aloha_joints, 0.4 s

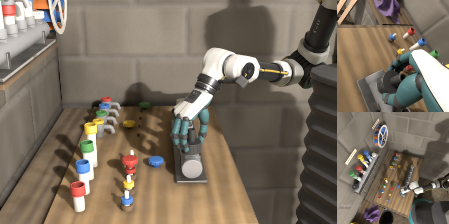R joints -19 30 127 26 -66 5, 355 -290 111, 0 0 -100, 97 23 1, 44, tips 13 16 124, 25 73 126, 7 75 126, -10 43 56, -22 42 51. Torso joints 447. Base. Camera 831 610 552, -39 -86 -33, -91 42 0
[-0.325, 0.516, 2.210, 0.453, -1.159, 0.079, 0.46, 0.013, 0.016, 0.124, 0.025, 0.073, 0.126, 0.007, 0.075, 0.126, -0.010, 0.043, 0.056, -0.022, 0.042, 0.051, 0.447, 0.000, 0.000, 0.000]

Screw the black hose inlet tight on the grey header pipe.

[-0.321, 0.502, 2.212, 0.434, -1.178, 0.078, 0.66, 0.014, 0.006, 0.124, 0.025, 0.086, 0.125, 0.007, 0.086, 0.125, -0.010, 0.042, 0.059, -0.021, 0.040, 0.053, 0.447, 0.000, 0.000, 0.000]
